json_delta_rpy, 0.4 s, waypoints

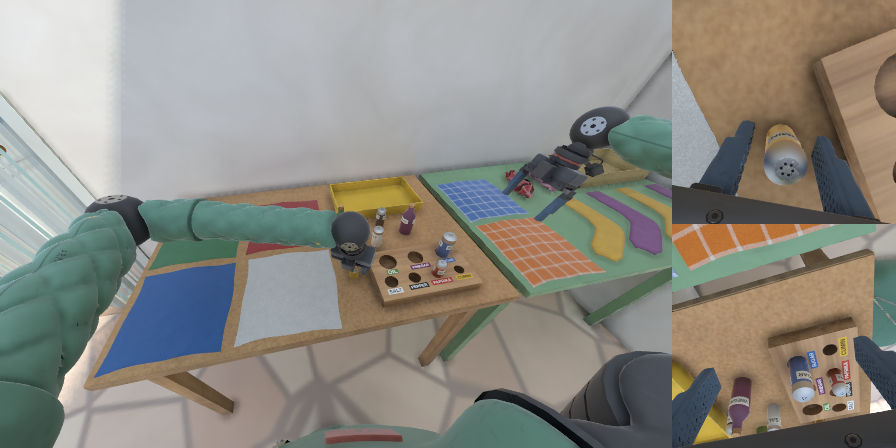R 522 -638 213, 2 29 -96, -100 5 0, 110. L 530 -163 42, 21 -16 -96, -58 -81 1, 48. Base. Head -12 42. Camera 141 -24 593, 72 -15 -68, -21 -98 0

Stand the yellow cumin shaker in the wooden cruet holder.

{"right": {"position": {"x": -0.1, "y": 0.1, "z": 0.1}}, "left": {"position": {"x": 0.0, "y": -0.6, "z": 0.6}, "grip": 0.39}, "base": {"forward": 0.0, "left": -0.1, "turn_left": 0.0}}
